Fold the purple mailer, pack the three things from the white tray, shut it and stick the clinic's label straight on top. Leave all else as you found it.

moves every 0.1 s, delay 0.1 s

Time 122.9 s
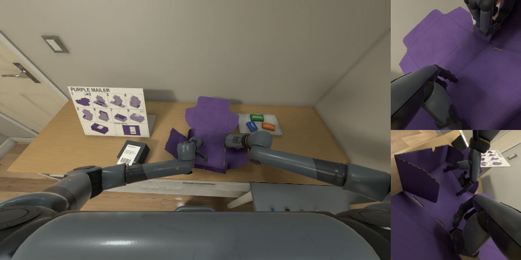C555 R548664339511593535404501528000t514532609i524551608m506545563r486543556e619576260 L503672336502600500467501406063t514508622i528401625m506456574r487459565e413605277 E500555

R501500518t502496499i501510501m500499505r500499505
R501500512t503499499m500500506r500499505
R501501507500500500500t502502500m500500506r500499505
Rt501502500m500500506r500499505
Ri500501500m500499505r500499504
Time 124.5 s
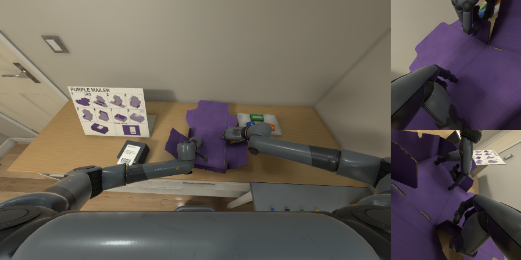C555 R549662350508593537403498526000t517534608i525557609m506544575r487540566e617573268 L503672336502600500467501406063t514509622i528401625m506456574r487459565e414605276 E500555

R500502504i500495500
Ri500495500
R500502500t500503499i500499499 L494521500
R499501495t501509498i500496497m500500498r500500498
R497502484t500506500i500499500m500500501r500500501
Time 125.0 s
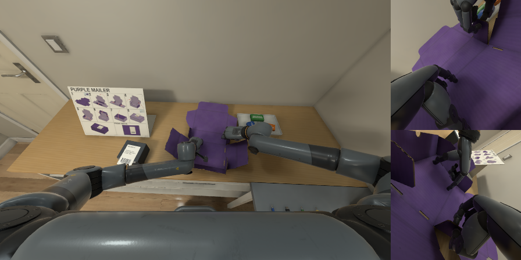C555 R549661350507593537403497526000t517533607i524552608m506544575r487540566e617573269 L503672336502600500467501406064t514509622i528401625m506456574r487459565e414605276 E500555

R495504475t500501500m500500501r500500501
R496507476t501504498i500494497m500500499r500500499
R496509483t502510494i499490492m500500497r500500497
R494510489499503500500t503513493i499488491
R493511491499508500500i499489492m500500497r500500497
